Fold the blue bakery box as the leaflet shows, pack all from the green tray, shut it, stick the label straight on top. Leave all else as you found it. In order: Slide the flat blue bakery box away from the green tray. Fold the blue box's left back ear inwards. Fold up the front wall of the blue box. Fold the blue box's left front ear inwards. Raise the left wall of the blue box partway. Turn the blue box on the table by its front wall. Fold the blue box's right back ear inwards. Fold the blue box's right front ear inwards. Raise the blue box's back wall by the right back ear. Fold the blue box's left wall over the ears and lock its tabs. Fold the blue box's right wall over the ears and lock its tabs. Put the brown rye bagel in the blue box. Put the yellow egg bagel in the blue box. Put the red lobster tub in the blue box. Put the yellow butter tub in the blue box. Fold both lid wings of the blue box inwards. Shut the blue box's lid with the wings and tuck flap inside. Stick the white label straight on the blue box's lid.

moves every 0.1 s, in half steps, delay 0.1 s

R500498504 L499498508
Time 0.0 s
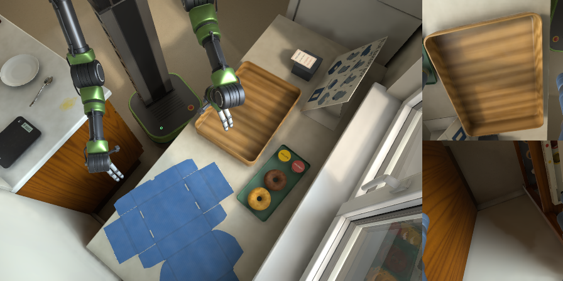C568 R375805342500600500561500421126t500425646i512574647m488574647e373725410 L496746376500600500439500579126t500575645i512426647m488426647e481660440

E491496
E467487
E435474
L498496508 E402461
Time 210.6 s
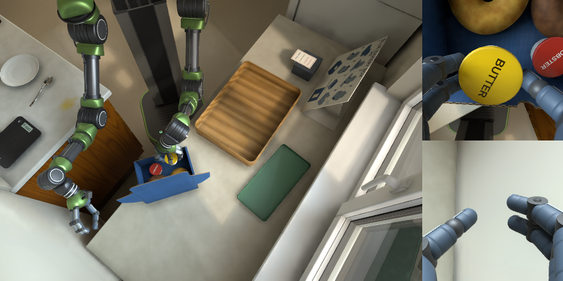C568 R374777271541524412460418459030t500476646i512522647m488522646e356782392 L443808350504599489404500472049t500533645i512466646m488467646e466794437

L503560497
L505540491
L505520491
hold
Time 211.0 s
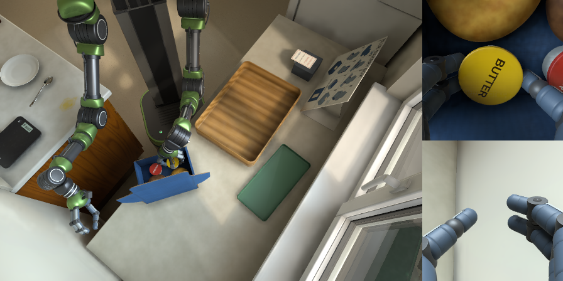C568 R374777271541524412460418459030t500476646i512522647m488522646e356782392 L443821349503599489404500472049t500533645i512466646m488467646e467797440

hold
hold
hold
hold
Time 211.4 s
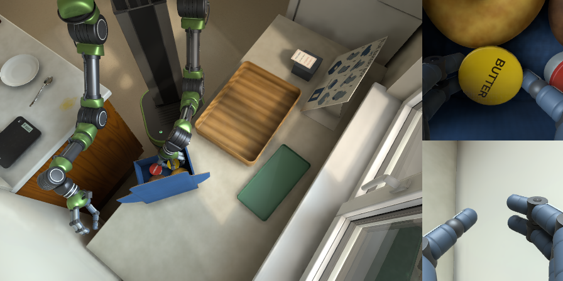C568 R374777271541524412460418459030t500476646i512522647m488522646e356782392 L443822348503599489404500472049t500533645i512466646m488467646e467797440

hold
L503498503
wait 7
L501500502t500495499i500504500m500504500
Lt500498500i500501500m500501500
Lt500501500i500499500m500499500
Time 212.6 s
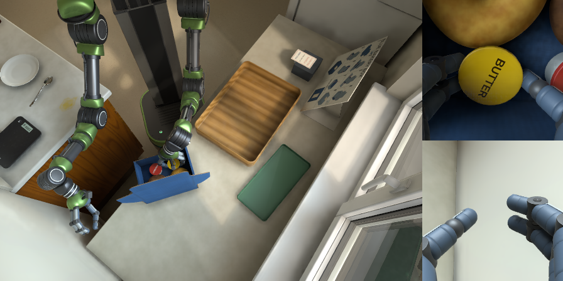C568 R374777271541524412460418459030t500476646i512522647m488522646e356782392 L443822348503599488404500472049t500533645i512466646m488467647e467797440

Lt500502500i500498500m500498500
Lt500504500i500497500m500497500
Lt500504500i500496500m500496500
Lt500507500i500494500m500494500
Li500496500
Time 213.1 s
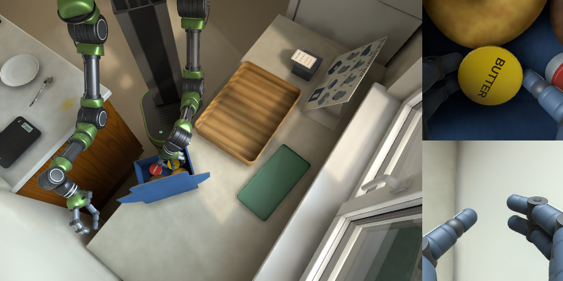C568 R374777271541524412460418459030t500476646i512522647m488522646e356782392 L443822348503599489404500472055t500536645i512463646m488464647e467797440

Lm500496500
hold
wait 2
R501494502 L501494502
R501482502e501482498 L501484502e499482496
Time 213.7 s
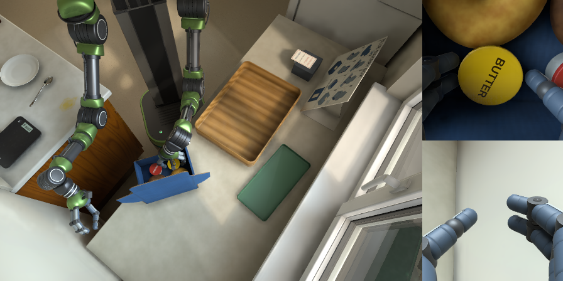C568 R374777271541524412460418459030t500476646i512522647m488522646e356782392 L443822348503599489404500472065t500542645i512459646m488459647e467797440

R501466502e501466498 L499468502e499466496
R501448502e501450498 L499450502e499450496
R501436504e499442496 L501436502e500442494
R501432504e499440496 L501432502e500440494
